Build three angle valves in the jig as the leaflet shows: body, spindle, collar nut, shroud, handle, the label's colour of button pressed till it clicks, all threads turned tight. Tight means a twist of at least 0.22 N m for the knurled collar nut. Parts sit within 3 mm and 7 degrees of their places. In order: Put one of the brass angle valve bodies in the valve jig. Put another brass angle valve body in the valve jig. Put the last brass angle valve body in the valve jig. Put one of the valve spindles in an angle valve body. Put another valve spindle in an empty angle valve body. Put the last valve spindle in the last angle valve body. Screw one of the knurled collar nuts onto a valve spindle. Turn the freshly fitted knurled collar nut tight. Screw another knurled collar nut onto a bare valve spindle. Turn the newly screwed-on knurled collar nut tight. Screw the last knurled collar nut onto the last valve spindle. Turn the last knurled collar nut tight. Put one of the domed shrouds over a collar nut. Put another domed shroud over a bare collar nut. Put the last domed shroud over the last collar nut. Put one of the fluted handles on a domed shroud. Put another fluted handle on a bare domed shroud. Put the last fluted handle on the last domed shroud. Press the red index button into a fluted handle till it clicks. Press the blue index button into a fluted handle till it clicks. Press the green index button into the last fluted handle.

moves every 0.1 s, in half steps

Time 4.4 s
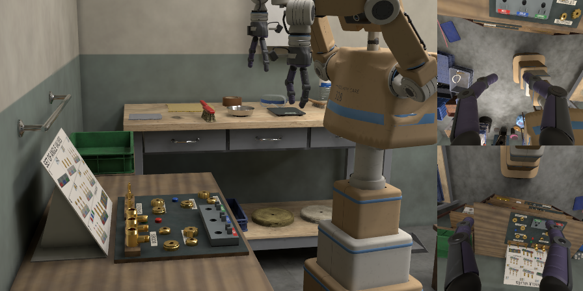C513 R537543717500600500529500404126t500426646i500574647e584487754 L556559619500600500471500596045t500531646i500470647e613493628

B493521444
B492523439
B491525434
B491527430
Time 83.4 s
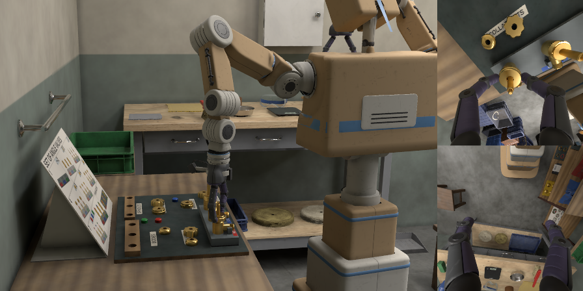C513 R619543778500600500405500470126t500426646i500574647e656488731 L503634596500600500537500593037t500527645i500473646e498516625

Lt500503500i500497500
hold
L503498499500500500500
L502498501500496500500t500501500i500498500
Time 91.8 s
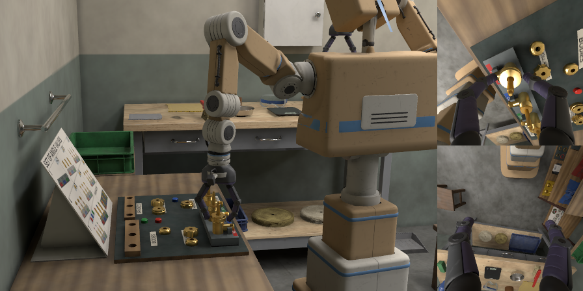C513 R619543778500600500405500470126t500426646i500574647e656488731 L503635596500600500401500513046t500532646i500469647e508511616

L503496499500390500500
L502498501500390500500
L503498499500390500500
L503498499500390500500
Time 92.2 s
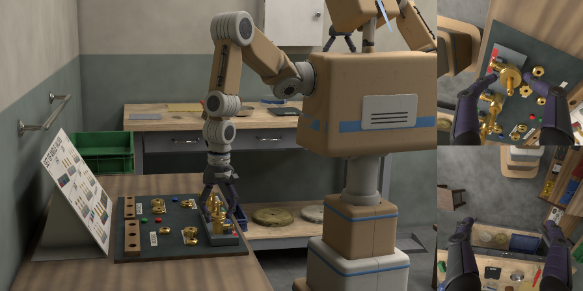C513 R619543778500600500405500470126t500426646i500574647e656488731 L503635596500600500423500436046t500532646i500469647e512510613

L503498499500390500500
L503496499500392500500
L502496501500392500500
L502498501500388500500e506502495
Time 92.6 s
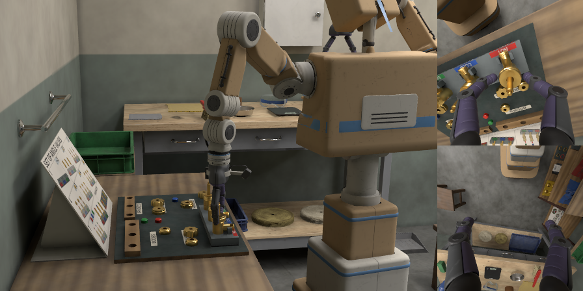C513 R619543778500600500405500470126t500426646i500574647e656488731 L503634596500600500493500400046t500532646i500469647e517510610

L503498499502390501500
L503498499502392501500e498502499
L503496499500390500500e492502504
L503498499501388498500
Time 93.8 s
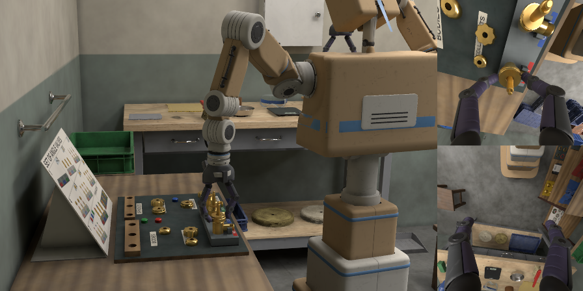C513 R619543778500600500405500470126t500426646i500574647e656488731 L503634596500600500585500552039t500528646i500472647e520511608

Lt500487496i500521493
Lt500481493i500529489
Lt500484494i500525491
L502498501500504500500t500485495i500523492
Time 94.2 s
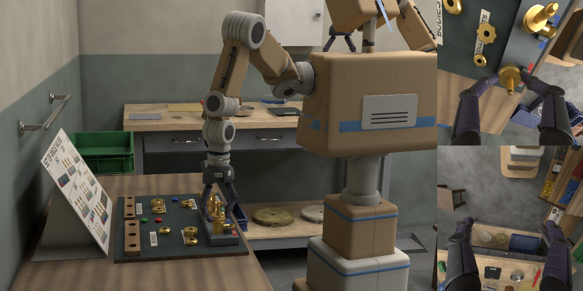C513 R619543778500600500405500470126t500426646i500574647e656488731 L503635596500600500584500554036t500526646i500474646e520511607

L503498499500522500500t500486496i500521493
L503496499502546501500
L503496499502576501500e481498515
L503498499499598502500t500487496i500520494
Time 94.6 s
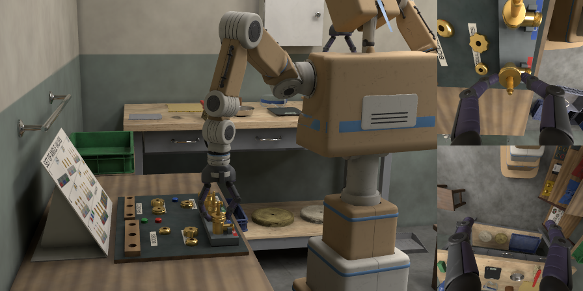C513 R619543778500600500405500470126t500426646i500574647e656488731 L503635596500600501599500516036t500526646i500474646e518511609

L502498501499610502500
L502496501500612500500i500519494
L502496501500610500500
L503498499500610500500
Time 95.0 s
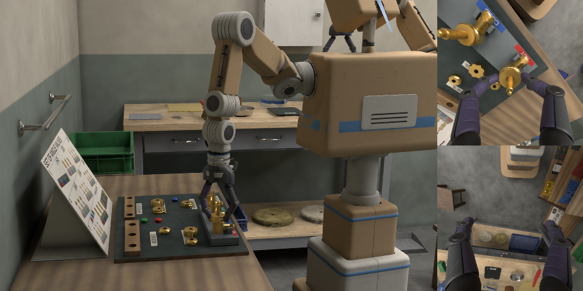C513 R619543778500600500405500470126t500426646i500574647e656488731 L503635596500600500580500439036t500526646i500474646e513510613

L503498499500612500500
L503498499500612500500
L504496499499612502500
L504496499499612502500
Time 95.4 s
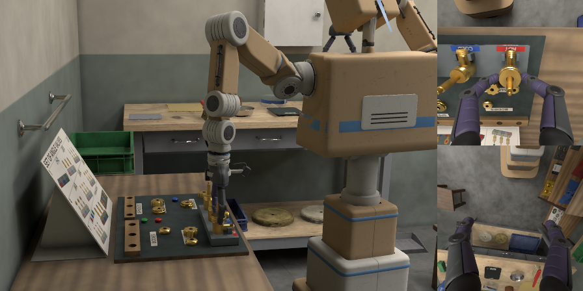C513 R619543778500600500405500470126t500426646i500574647e656488731 L503635596500600500511500401036t500526646i500474646e509511616

L503498499500612500500
L503498499500612500500
L503498499500610500500
L503498499500610500500
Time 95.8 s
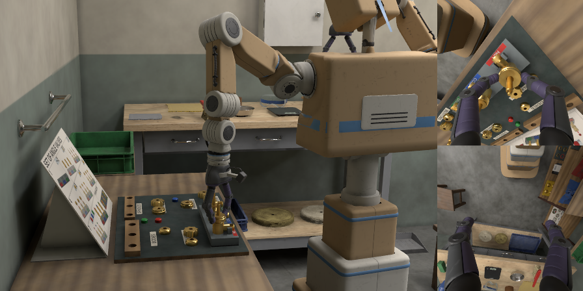C513 R619543778500600500405500470126t500426646i500574647e656488731 L503635596500600500435500424036t500526646i500474646e505513619

L503498499500610500500
L503496499499612502500
L504498499499610502500
L504498499500612500500
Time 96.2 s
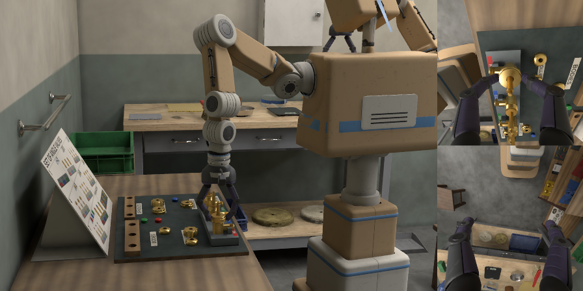C513 R619543778500600500405500470126t500426646i500574647e656488731 L503635597500600500400500494036t500526646i500474646e501515622

L503496499500612500500e491506508
L503498499500612500500e500502500
L503498499500610500500e501500498
L503496499500610500500e501502498
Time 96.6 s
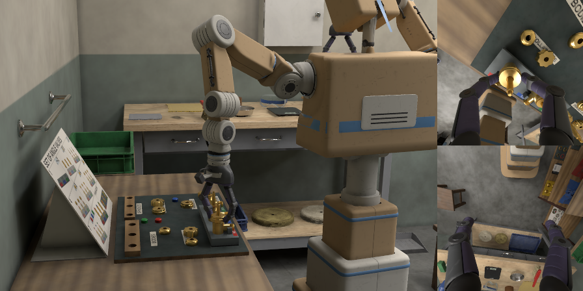C513 R619543778500600500405500470126t500426646i500574647e656488731 L503635597500600500428500569036t500526646i500474646e500515623

L503498499500610500500e501502498
L503498499500610500500e500502500
L503496499502610501500e498502499
L503496499502608501500t500490497i500515496e498502499
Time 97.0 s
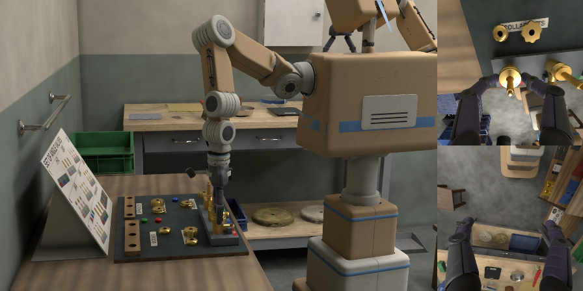C513 R619543778500600500405500470126t500426646i500574647e656488731 L503635596500600500500500600036t500526646i500474646e500515623

L503498499499588502500t500497499i500505499e501502498
L503498499499564502500t500501500i500499500
L503498499500536500500t500503500i500497500
Lt500504500i500496500
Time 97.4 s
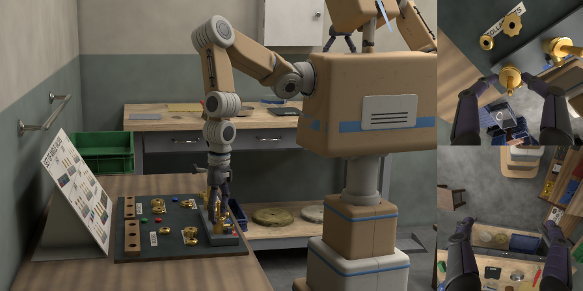C513 R619543779500600500405500470126t500426646i500574647e656488731 L503635596500600500538500592041t500529646i500471647e499516623

hold
hold
L503496499500478500500
L502496501500454500500
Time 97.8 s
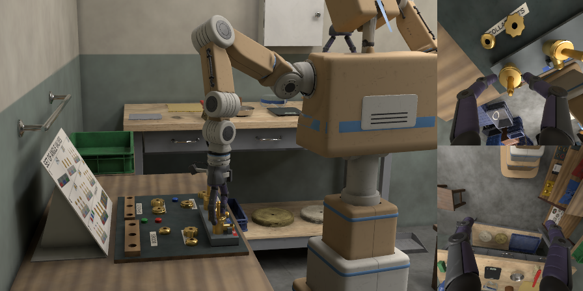C513 R619543778500600500405500470126t500426646i500574647e656488731 L503635596500600500528500596046t500531646i500469647e500515623

L502498501500428500500t500501500e515492486
L503498499500410500500
L503496497500398500500
L503496499500398500500
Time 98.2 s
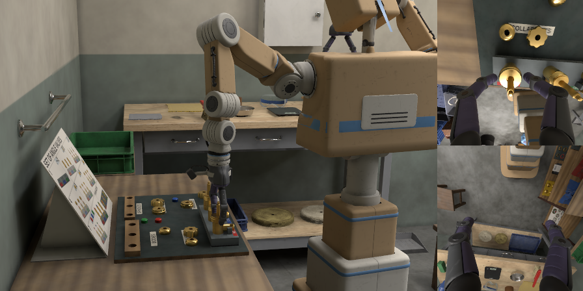C513 R619543778500600500405500470126t500426646i500574647e656488731 L503635596500600500463500593047t500532646i500469647e503513620

L502498501500396500500
L503498499500396500500
L503498499500396500500
L503496499500394500500
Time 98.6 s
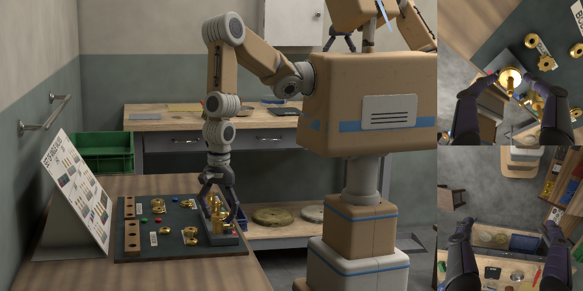C513 R619543778500600500405500470126t500426646i500574647e656488731 L503635596500600500409500542047t500532646i500469647e507512617

L503496499500396500500
L503496499500396500500
L502498501500396500500
L503498499500398500500
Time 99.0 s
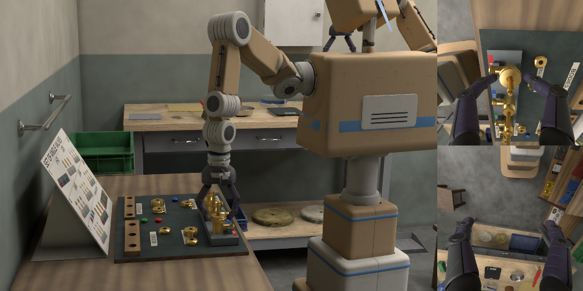C513 R619543778500600500405500470126t500426646i500574647e656488731 L503635596500600500405500468047t500532646i500469647e511511614

L503498499500396500500
L503496499500394500500
L503498499500396500500
L503498499500400500500t500495500i500505500e522502482
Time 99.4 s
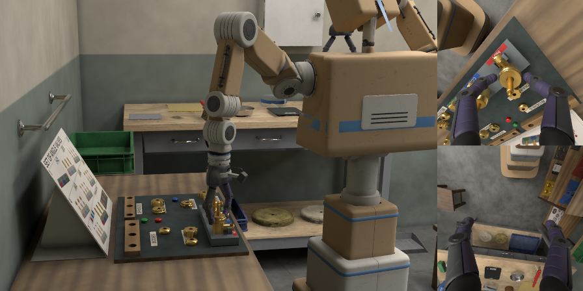C513 R619543778500600500405500470126t500426646i500574647e656488731 L503635596500600500453500411047t500532646i500469647e515511611

L500498500500418500500t500490500
L502496501500440500500t500496500i500505500
L503496499501466498500t500501500i500501500
Lt500490497i500516495
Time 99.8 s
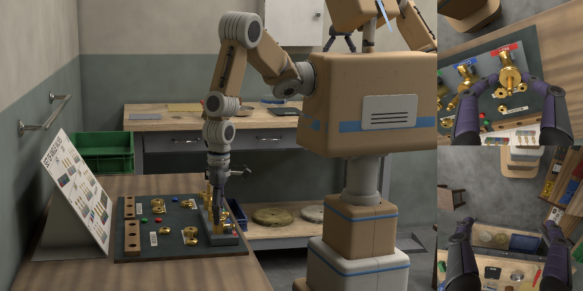C513 R619543778500600500405500470126t500426646i500574647e656488731 L503635596500600500489500401040t500529646i500472647e518511609

L503498499t500478492i500530488
Lt500471488i500539481
L503498499499506502500
L503496499499536502500i500539482
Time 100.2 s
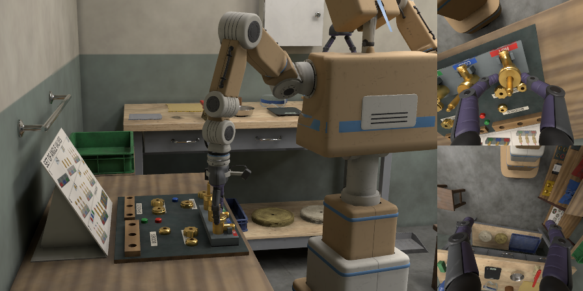C513 R619543778500600500405500470126t500426646i500574647e656488731 L503635596500600500485500401035t500526645i500474646e518511609

L503496499500566500500
L503496499500582500500
L503496499500586500500
L503496499500586500500
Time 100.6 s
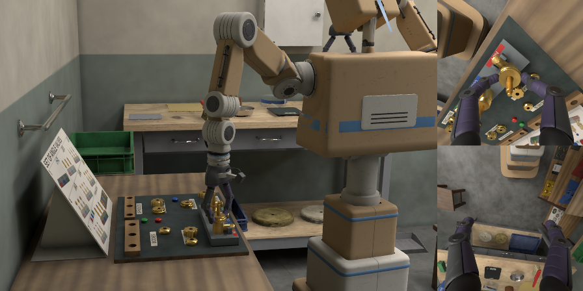C513 R619543778500600500405500470126t500426646i500574647e656488731 L503635596500600500432500427035t500526645i500474646e514511611

L503496499500582500500
L503498499499568502500
L503498499499550502500
L503498499500540500500
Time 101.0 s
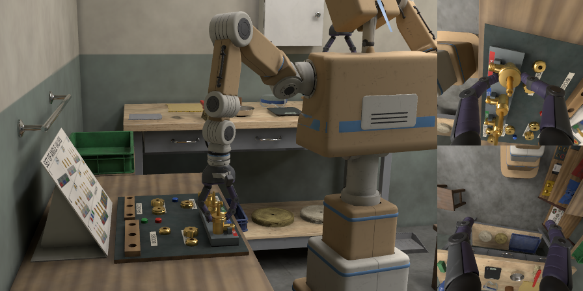C513 R619543779500600500405500470126t500426646i500574647e656488731 L503635596500600500406500465035t500526645i500474646e512511613

L503498499500540500500
L503498499500540500500
L503500499500540500500
L503500499502540501500
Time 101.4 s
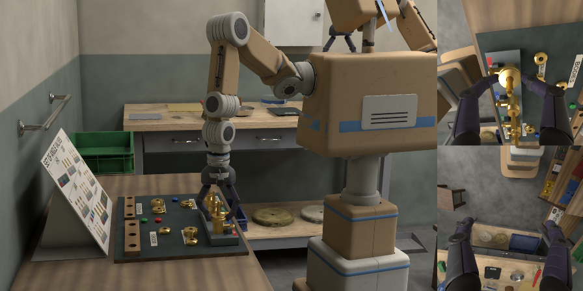C513 R619543779500600500405500470126t500426646i500574647e656488731 L503635597500600500400500493035t500526645i500474646e510511615

L503500499502540501500
L503500499499540502500
L503500499499540502500
L503500499500540500500
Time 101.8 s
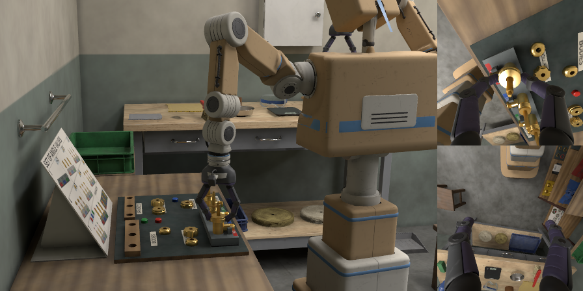C513 R619543779500600500405500470126t500426646i500574647e656488731 L503635597500600500403500522035t500526645i500474646e508512616

L503500499500540500500
L503500499500538500500
L503500499500540500500
L503500499500540500500
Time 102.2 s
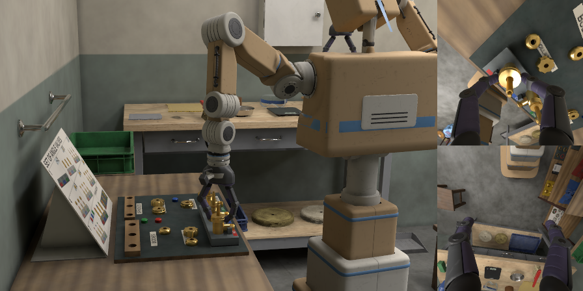C513 R619543778500600500405500470126t500426646i500574647e656488731 L503635597500600500413500550035t500526645i500474646e506512617

L503500499499540502500
L503500499501538503500
L503500497502540501500
L501500498500540500500
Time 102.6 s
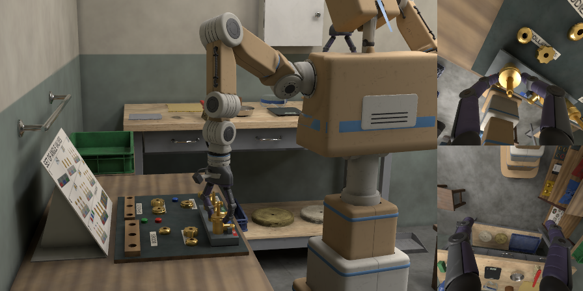C513 R619543778500600500405500470126t500426646i500574647e656488731 L503635597500600500431500572035t500526645i500474646e505513618

L501500498500540500500
L501500498500540500500
L501500498500540500500
L503500499499540502500
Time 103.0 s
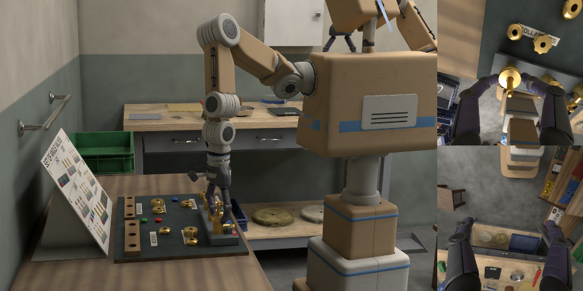C513 R619543778500600500405500470126t500426646i500574647e656488731 L503635597500600500455500589035t500526645i500474646e503514620

L503500499501540503500e499504497
L501500498502540501500
L501500498500540500500
L501500498500540500500
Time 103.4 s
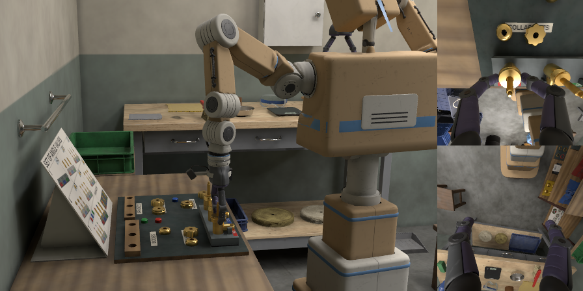C513 R619543778500600500405500470126t500426646i500574647e656488731 L504635597500600500482500598035t500526645i500474646e502514621

L501500498500538500500
L501500498500530500500
L501500498499522502500
L499500497501516503500
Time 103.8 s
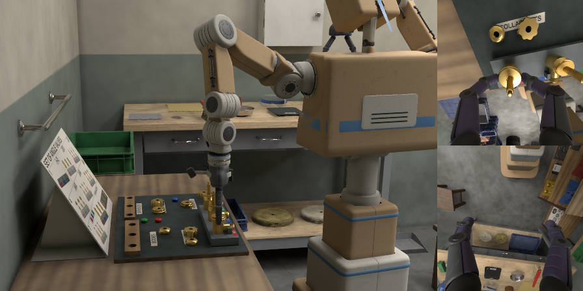C513 R619543778500600500405500470126t500426646i500574647e656488731 L504635596500600500502500600035t500526645i500474646e501515622

L503498499500494500500
hold
hold
hold
hold
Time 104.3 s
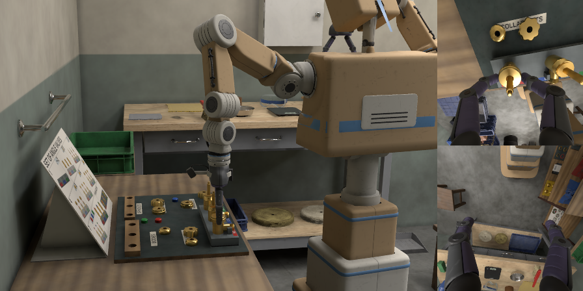C513 R619543778500600500405500470126t500426646i500574647e656488731 L504635596501600499497501600035t500526645i500474646e501515622

L501500498500508500500
L501502498500514500500
L503502499502518501500
L503502499502518501500
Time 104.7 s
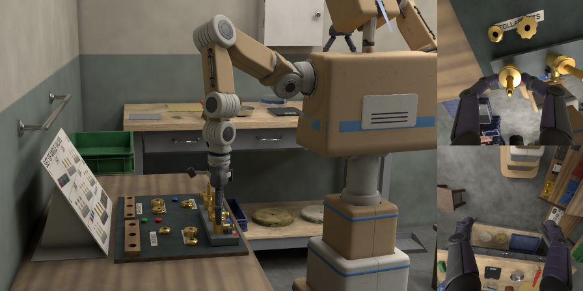C513 R619543779500600500405500470126t500426646i500574647e656488731 L504635596501600500505500600034t500525645i500475646e501515622

L500502500
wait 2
L500500500t500486496i500521494
L500498500t500501500i500501500
Lt500502500i500498500e506496494
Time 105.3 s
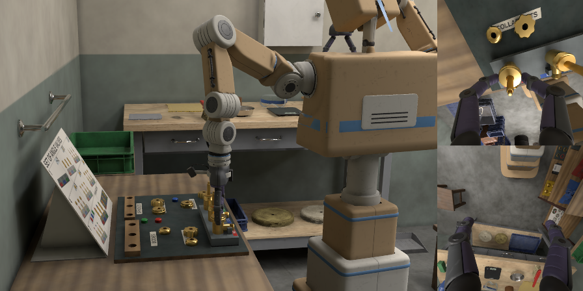C513 R619543778500600500405500470126t500426646i500574647e656488731 L504635596501600500509500600036t500527645i500474646e500515622

L502498501501502503500t500504500i500496500
Lt500507500i500493500
Lt500507500i500492500
Li500495500
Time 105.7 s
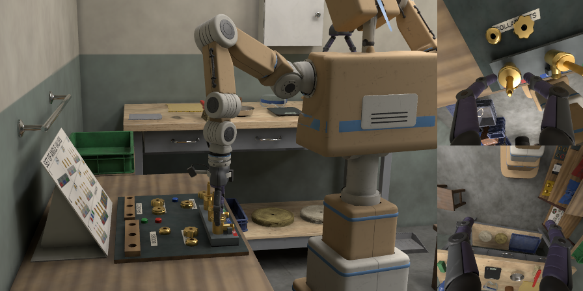C513 R619543778500600500405500470126t500426646i500574647e656488731 L504635597500600500510500599050t500534645i500467646e502514621

L503492499t500502501
L500466500500490500500
L498436506501474498500
L494412527501448498500
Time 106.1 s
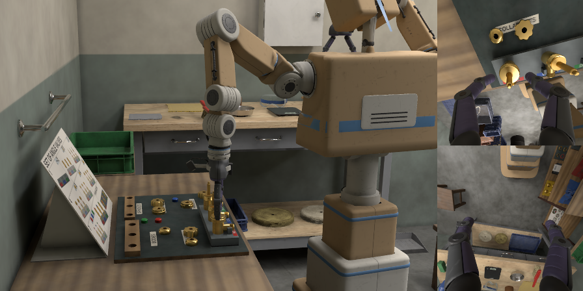C513 R619543778500600500405500470126t500426646i500574647e656488731 L503629597500600500502500600054t500536646i500465646e503509624

L484404552500424500500
L472420577502414501500e507438597
L463444597502410501500e494460605
L459472611503410499500e497472591
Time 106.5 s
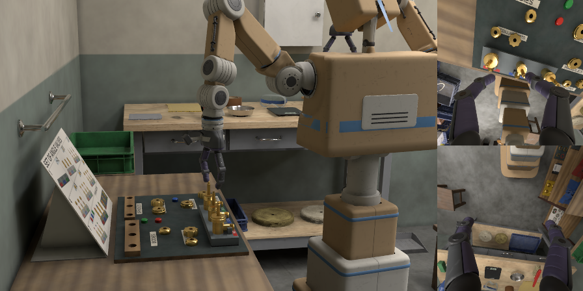C513 R619543779500600500405500470126t500426646i500574647e656488731 L498613612500600499446500584054t500536646i500465646e506495643

L458488615502410501500e503480572
L461504611502412501500e496492560
L463518612502410501500e486506552
L462532608502412501500e475518545
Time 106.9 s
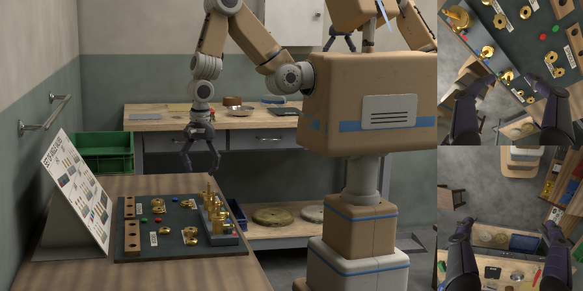C513 R619543778500600500405500470126t500426646i500574647e656488731 L489614636500600499406501534054t500536646i500465646e506493657

L463544606502410501500e467530540
L464558602502408501500e456546534
L467570590501410503500
L476580570501418503500
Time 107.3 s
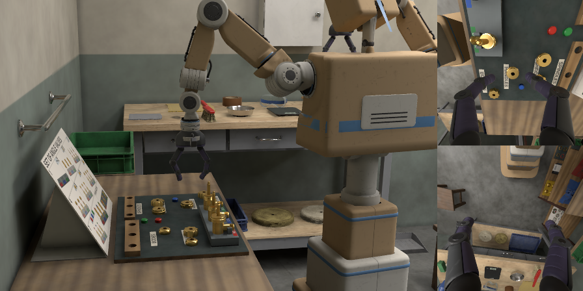C513 R619543779500600500405500470126t500426646i500574647e656488731 L481626658501600499405501470054t500536646i500465646e497502665

L484580550502426501500
L491564529502444501500
L498542512501464503500
L501520503501480503500
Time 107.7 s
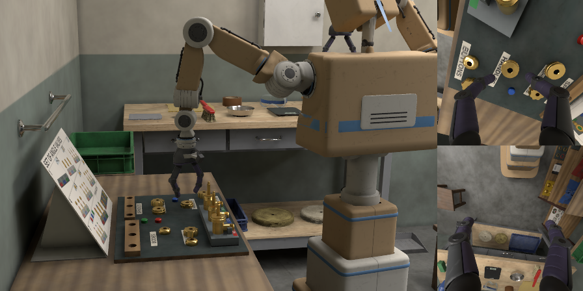C513 R618543778500600500405500470126t500426646i500574647e657488731 L478640665501600500425501434054t500536646i500465646e488514664

L503510499499490502500
L503502499500496500500
hold
hold
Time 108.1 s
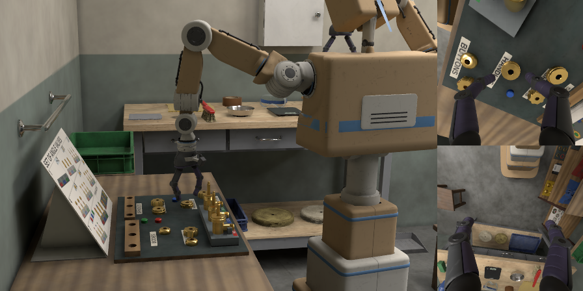C513 R619543779500600500405500470126t500426646i500574647e657488731 L478642665501600500428501430054t500536646i500465646e488516663

hold
hold
L503508499499500502500e494512506
L503520499e488524505
L501526498e486530498
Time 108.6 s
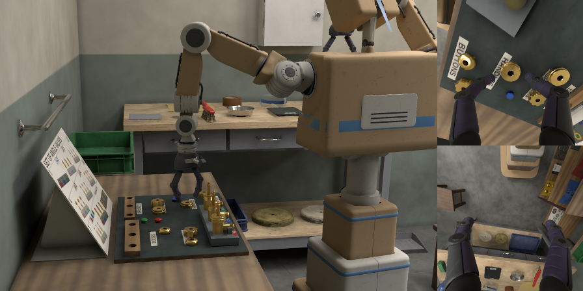C513 R619543779500600500405500470126t500426646i500574647e657487731 L478644665500600500428500430054t500536646i500465646e486518664

L501524498t500494500i500505501e489528494
L503518499t500488500i500511501e491524495
L504512499t500495500i500504501e494516500
Lt500492498i500512497e496510499
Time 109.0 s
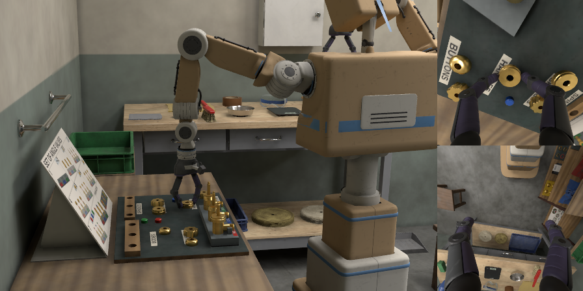C513 R619543778500600500405500470126t500426646i500574647e657487731 L478649665500600500428500430039t500528646i500472647e485522663

L503500499t500483494i500524492
Lt500473489i500537483
Lt500473489i500538483
Lt500473489i500539482
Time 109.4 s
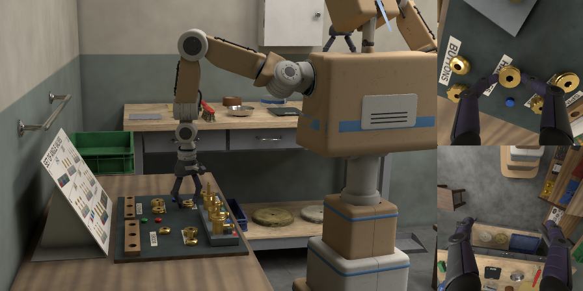C513 R619543779500600500405500470126t500426646i500574647e656488731 L478649665500600500428500430035t500525645i500474646e485523662

hold
hold
L501470498500478500500
L501440498500454500500
L506412495500424500500e537422501
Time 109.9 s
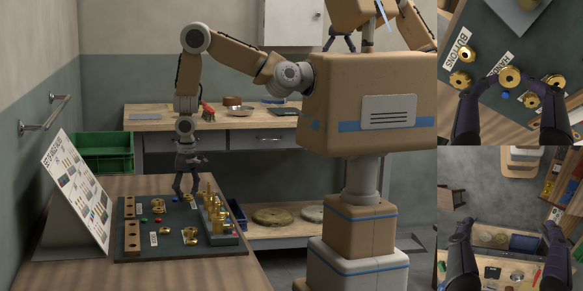C513 R618543779500600500405500470126t500426646i500574647e656488731 L478642665500600500446500416035t500525645i500474646e487517662

L510402488500402500500e548416494
L520408464500390500500e551422476
L530424438500388500500e551436464
L540440420500386500500e547450456
